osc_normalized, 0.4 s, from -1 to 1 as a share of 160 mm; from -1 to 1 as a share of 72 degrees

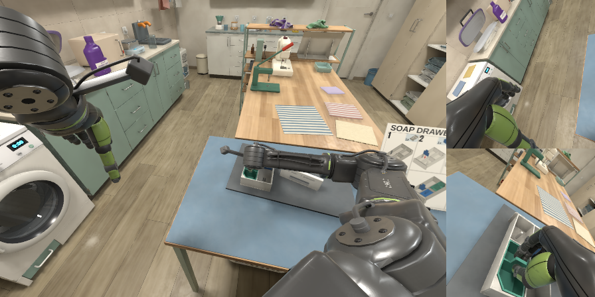R 458 -431 71, 9 -7 -99, 58 -81 11, 9, tips 15 37 123, 21 60 125, 4 62 126, -13 57 122, -28 58 109. L 427 -7 387, 0 0 -100, -100 0 0, 96, tips 15 12 123, 21 -106 124, 4 -106 125, -13 -107 122, -28 -104 102. Base. Camera 93 -49 628, 63 -42 -66, -55 -83 0

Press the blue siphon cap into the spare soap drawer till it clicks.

[-0.006, 0.001, 0.104, 0.000, 0.000, 0.000, 0.72, -0.001, -0.023, 0.006, 0.000, 0.000, 0.000, 0.000, 0.000, 0.000, 0.000, 0.032, 0.000, 0.000, 0.038, 0.000, 0.000, 0.000, 0.000, 0.000, 0.000, 0.000, -1.00, 0.000, 0.000, 0.000, 0.000, 0.000, 0.000, 0.000, 0.000, 0.000, 0.000, 0.000, 0.000, 0.000, 0.000, 0.000, 0.000, 0.000, 0.000]
